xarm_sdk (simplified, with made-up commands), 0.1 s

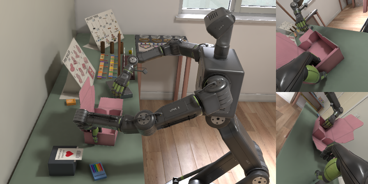R 528 -260 842, 20 11 -97, 24 96 16, 44, tips 15 18 124, 21 77 125, 4 76 126, -12 77 122, -28 79 109. L 578 154 813, -3 0 -100, 14 99 0, 3, tips 16 -39 125, 22 -58 125, 3 -56 126, -12 -54 122, -28 -54 109. Base. Camera 263 1307 1755, 9 -87 -49, -99 -12 4
right.set_servo_cartesian([528.2, -259.7, 841.9, 170.7, 9.7, 164.4])
right.set_gripper_position(386)
right.move_thumb(15.0, 17.8, 124.3)
right.move_index(20.7, 76.5, 125.3)
right.move_middle(4.3, 76.4, 125.6)
right.move_ring(-12.4, 76.8, 122.0)
right.move_little(-27.8, 79.3, 109.2)
left.set_servo_cartesian([577.7, 153.8, 812.8, -179.9, -1.9, 172.1])
left.set_gripper_position(29)
left.move_thumb(16.4, -38.9, 124.7)
left.move_index(21.7, -58.4, 125.5)
left.move_middle(3.2, -55.9, 125.5)
left.move_ring(-12.3, -53.8, 121.6)
left.move_little(-27.6, -53.5, 109.1)
base.move(0.0, 0.0, 0.0)

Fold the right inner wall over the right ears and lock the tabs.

right.set_servo_cartesian([528.2, -259.7, 842.0, 170.7, 9.7, 164.4])
right.move_thumb(14.9, 17.2, 124.4)
right.move_index(20.7, 76.7, 125.3)
right.move_middle(4.3, 76.7, 125.7)
right.move_ring(-12.4, 76.6, 122.0)
right.move_little(-27.7, 79.2, 109.3)
left.set_servo_cartesian([578.3, 155.1, 812.5, -179.8, -2.0, 172.1])
left.set_gripper_position(0)
left.move_thumb(18.4, -67.6, 111.8)
left.move_index(20.2, -41.7, 118.5)
left.move_middle(4.2, -47.0, 121.4)
left.move_ring(-11.8, -50.5, 120.2)
left.move_little(-27.6, -53.6, 109.0)
base.move(0.1, -0.1, 0.0)
